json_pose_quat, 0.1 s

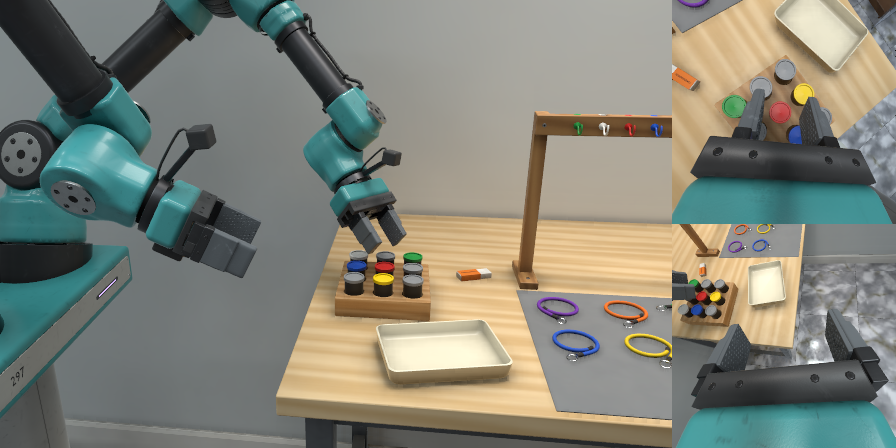R 501 -199 212, 88 12 -46, 16 -99 5, 94. L 666 97 108, 52 -55 -66, -73 -68 0, 45. Camera 669 -846 476, -8 94 -34, 100 9 -1
{"right": {"position": [0.501, -0.199, 0.212], "rotation": [0.020, -0.852, -0.084, -0.517], "gripper": 0.094}, "left": {"position": [0.666, 0.097, 0.108], "rotation": [0.162, 0.836, -0.363, 0.379], "gripper": 0.045}}

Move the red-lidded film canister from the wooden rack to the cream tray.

{"left": {"position": [0.670, 0.092, 0.094], "rotation": [0.161, 0.837, -0.363, 0.375]}}
